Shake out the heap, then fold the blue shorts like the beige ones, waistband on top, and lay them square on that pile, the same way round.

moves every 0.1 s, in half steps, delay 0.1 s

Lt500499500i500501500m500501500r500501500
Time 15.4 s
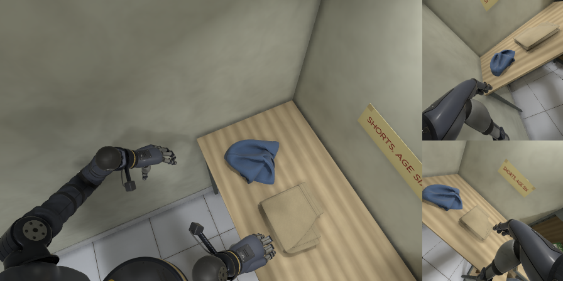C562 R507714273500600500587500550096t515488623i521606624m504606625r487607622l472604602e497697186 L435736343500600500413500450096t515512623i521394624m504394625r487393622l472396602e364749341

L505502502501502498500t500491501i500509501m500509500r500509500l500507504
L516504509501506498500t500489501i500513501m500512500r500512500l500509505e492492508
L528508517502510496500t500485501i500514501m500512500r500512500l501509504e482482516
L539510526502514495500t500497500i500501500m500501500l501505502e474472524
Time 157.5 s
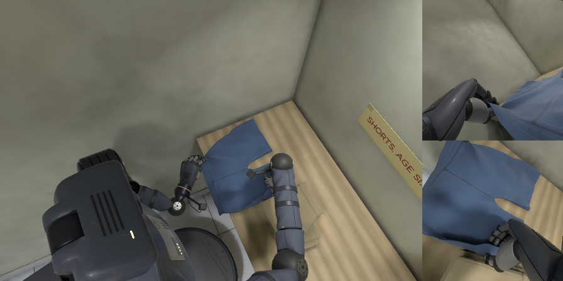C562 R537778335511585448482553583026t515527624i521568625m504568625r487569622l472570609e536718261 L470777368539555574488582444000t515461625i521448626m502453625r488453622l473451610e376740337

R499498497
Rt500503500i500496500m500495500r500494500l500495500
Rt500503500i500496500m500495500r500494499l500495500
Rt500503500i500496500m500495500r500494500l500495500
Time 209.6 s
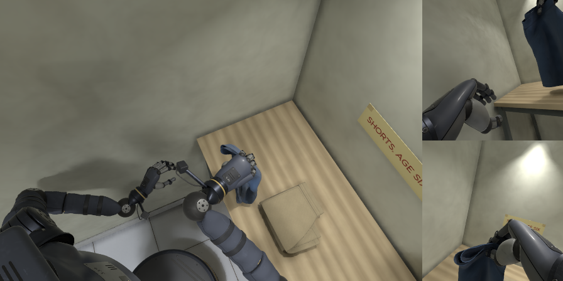C562 R507699337524573564578447531000t514536625i521551626m503549626r488547622l472549609e524717246 L440772352571557542480573435036t515479624i521428626m504428625r487427622l472425609e329728315

hold
hold
hold
hold
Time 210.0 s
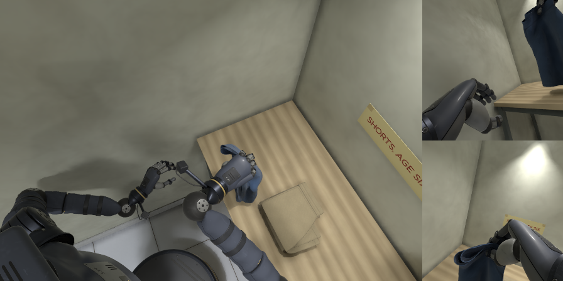C562 R507699337524573564578447531000t514536625i521551626m503549626r488547622l472549609e524717246 L440772352571557542480573435036t515479624i521428626m504428625r487427622l472425609e329728315

hold
hold
hold
hold
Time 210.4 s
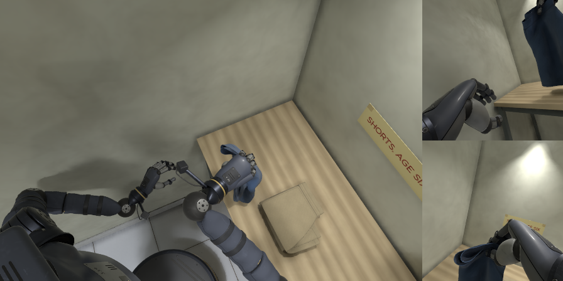C562 R507699337524573564578447531000t514536625i521551626m503549626r488547622l472549609e524717246 L440772352571557542480573435036t515479624i521428626m504428625r487427622l472425609e329728315

hold
hold
hold
hold
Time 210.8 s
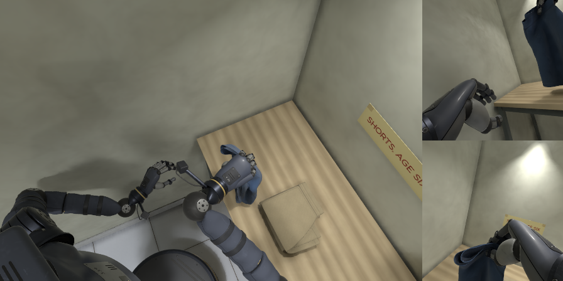C562 R507699337524573564578447531000t514536625i521551626m503549626r488547622l472549609e524717246 L440772352571557542480573435036t515479624i521428626m504428625r487427622l472425609e329728315

hold
hold
hold
hold
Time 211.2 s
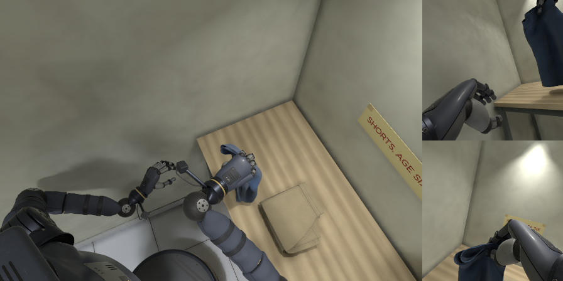C562 R507699337524573564578447531000t514536625i521551626m503549626r488547622l472549609e524717246 L440772352571557542480573435036t515479624i521428626m504428625r487427622l472425609e329728315

hold
hold
hold
hold
